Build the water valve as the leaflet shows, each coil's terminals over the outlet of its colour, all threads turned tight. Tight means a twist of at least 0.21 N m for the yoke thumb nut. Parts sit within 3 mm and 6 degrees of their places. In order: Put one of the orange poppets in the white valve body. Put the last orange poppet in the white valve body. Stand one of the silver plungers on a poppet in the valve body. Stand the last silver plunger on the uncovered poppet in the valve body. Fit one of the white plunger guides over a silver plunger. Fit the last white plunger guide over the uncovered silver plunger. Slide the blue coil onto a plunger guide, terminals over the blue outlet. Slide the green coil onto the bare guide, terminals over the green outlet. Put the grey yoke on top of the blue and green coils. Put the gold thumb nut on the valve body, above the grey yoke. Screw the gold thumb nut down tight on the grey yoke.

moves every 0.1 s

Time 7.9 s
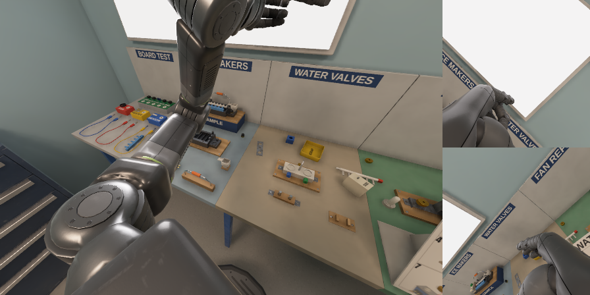C543 R605531275432513572572524565096t515488623i521606624m504606625r487607622l472604602e619574167 L537498348595512528527510404072t515512623i516396624m505454585r489459585l478457590e476560350 E542542

Ll502514460
Ll500500482
Lr500499497
Rm500499500 Lr500500498l501500498
Ri498500500m500485500r500492501l500499501
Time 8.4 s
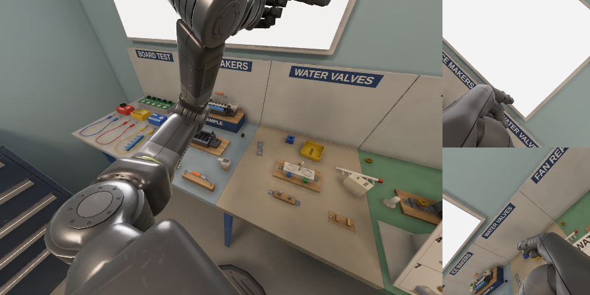C543 R605531275432513572572524565096t515488623i521606624m504606625r487607622l472604602e619574167 L537498348595512528527510404072t515512623i516395624m506457574r490460567l479461561e476560350 E542542

Ri496500500m500453485r500462496l502480507
Ri495500500m501445465r502437471l505448498
Rm502457453r502446450l507437471
Ri498500500m502481463r502472451l505457452
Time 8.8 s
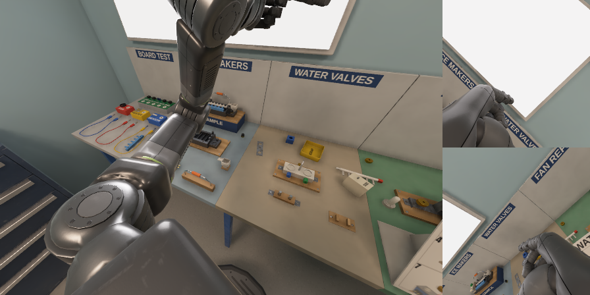C543 R605531275432513572572524565074t515488623i516605624m505549593r489545595l477553601e619574167 L537498348595512528527510404072t515512623i516395624m506457574r490460566l479461560e476560350 E542542

Rr501495472l502486460
Rl500500482
Rr500501497
R497499503501499505500t500505501i499495501r500500498l501500498 L492504502499499501500t500495501i500505501e489500502
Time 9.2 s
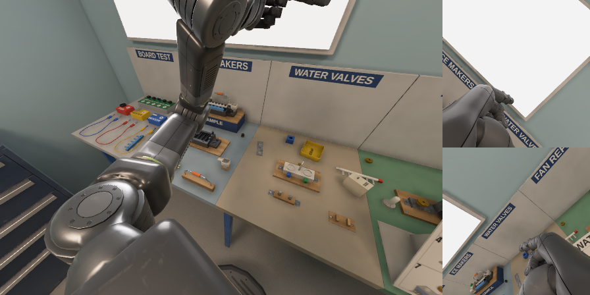C543 R605531275432513572572524565071t515488623i516605624m506543575r490540568l478539561e619574167 L537498348595512528527510404072t515512623i516395624m506457574r490460566l479461560e476560350 E542542

R493498508503498515500t500511501i499489501 L481512506498497502500t500489501i499511501e469499504
R490497514504497527500t500512501i500488501 L468521511497495503500t500489501i500511501e444501505
R487496518504496536500t500513500i500487500 L457529515496493504500t500487500i500513500e422499500
R488496520504495543500t500512500i500487500 L450533516495492504500t500487500i500513500e407497490
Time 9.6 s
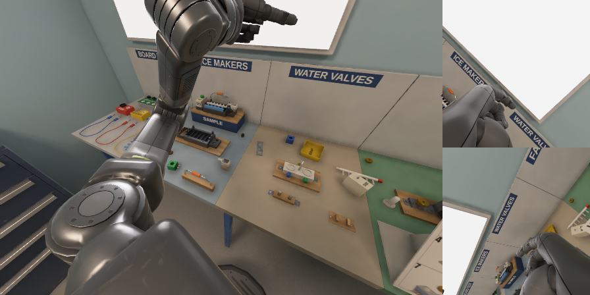C543 R602529280429485569558544569052t515501624i515592625m506543574r490540566l479539560e618579171 L525507353593517534533508406053t515500624i515408625m506457574r490460566l479461560e455560351 E542542

R490496519503494546500t500513500i500487500 L449535516494491505500t500487500i500513500e410501481
R494497515502494541500t500514500i500487500 L456530514495492505500t500487500i500512500e430507478
R498500510501496530500t500512500i500488500 L468521510496495504500t500494500i500506500e453507480
R501501507500497523500t500510500i500495500 L478516507497496503500t501480497i502519497m500500497r500499498l500499498e464503482
